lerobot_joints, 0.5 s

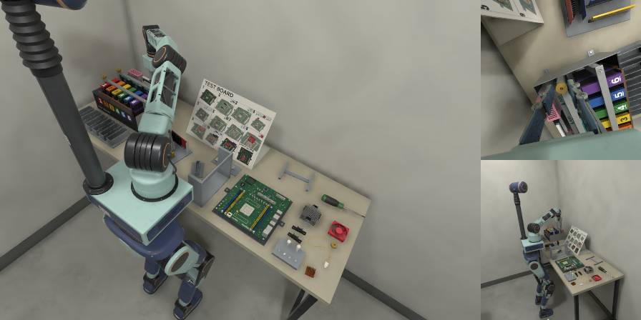R joints -29 71 49 44 -47 78 158, 513 484 189, 0 1 -100, -99 13 0, 35. Torso joints 405. Base. Camera -312 -476 1009, 61 31 -73, 56 -82 11
{"j1.pos": -28.7, "j2.pos": 71.4, "j3.pos": 49.5, "j4.pos": 43.7, "j5.pos": -47.0, "j6.pos": 78.5, "j7.pos": 158.5, "grip.pos": 25, "t1.pos": 405.4, "forward.pos": 0.0, "left.pos": 0.0, "turn_left.pos": 0.0}

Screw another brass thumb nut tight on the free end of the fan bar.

{"j1.pos": -27.7, "j2.pos": 73.3, "j3.pos": 55.4, "j4.pos": 43.1, "j5.pos": -53.0, "j6.pos": 80.6, "j7.pos": 115.5, "grip.pos": 25, "t1.pos": 405.1, "forward.pos": 0.0, "left.pos": 0.0, "turn_left.pos": 0.0}
